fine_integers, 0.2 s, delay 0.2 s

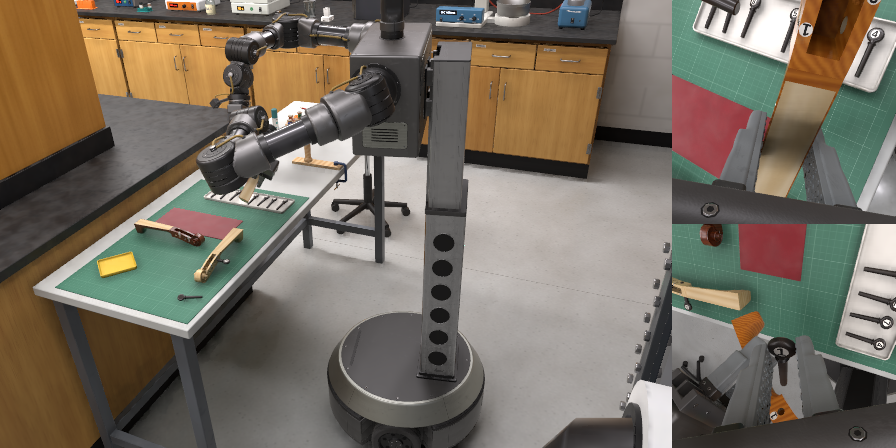R 521 3 1032, -6 42 -91, 11 -90 -42, 19. L 459 79 953, 37 -42 -83, -91 1 -42, 27. Base. Camera -165 1629 1759, 20 -84 -51, -98 -21 -4
52074,260,103238,-26988,-1671,486,1921,45905,7851,95289,19990,-22342,9263,2747,0,0,0

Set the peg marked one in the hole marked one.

50216,1880,105089,-26427,-5375,-157,1524,45895,7806,95307,19989,-22339,9259,0,1,1,-1
